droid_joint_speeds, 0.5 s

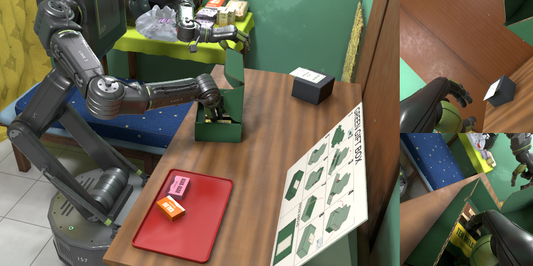R joints 65 38 -80 87 98 -51 -73, 506 -87 822, 30 7 -95, -24 97 0, 45, tips 15 16 124, 24 75 126, 7 75 125, -10 43 56, -22 42 51. L joints 51 54 -79 127 -23 -85 82, 516 238 949, 66 29 -69, -72 -2 -70, 24, tips 15 -27 124, 24 -66 125, 6 -67 125, -10 -41 66, -21 -39 60. Torso joints 408. Base. Camera 762 -1261 1615, -21 79 -57, 96 27 2

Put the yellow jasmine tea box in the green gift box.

[0.00, 0.00, 0.00, 0.00, 0.00, 0.00, 0.00, 0.45, -0.001, -0.038, 0.004, 0.002, 0.025, 0.002, 0.000, 0.025, 0.004, 0.000, 0.000, 0.000, 0.000, 0.000, 0.000, 0.00, 0.00, 0.00, 0.00, 0.00, 0.00, 0.00, 0.75, 0.000, 0.000, 0.000, 0.000, 0.000, 0.000, 0.000, 0.000, 0.000, 0.000, 0.000, 0.000, 0.000, 0.000, 0.000, 0.000, 0.000, 0.000, 0.000]
